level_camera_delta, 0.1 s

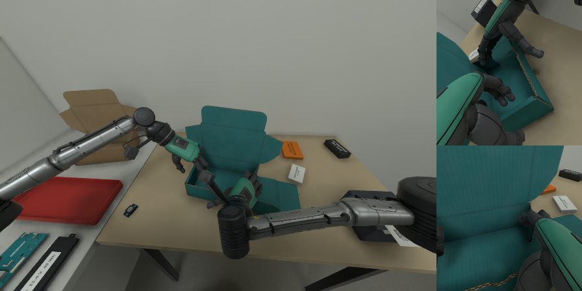R 25 410 281, -35 78 52, 77 -8 64, 96, tips 15 -36 106, 21 130 107, 5 131 108, -13 132 104, -32 129 77. L -100 378 329, 2 100 9, -98 0 21, 46, tips 15 -16 125, 23 -78 126, 6 -78 126, -10 -40 66, -21 -40 59. Base. Head 7 29. Camera 454, -1 63 78, 100 2 0

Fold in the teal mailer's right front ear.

R499502500500500503500t500500500i500501500m475513486r518469510l501499502 L520465501498501501523t500512500i500488500m500488500r500500500l500500499 B500500500
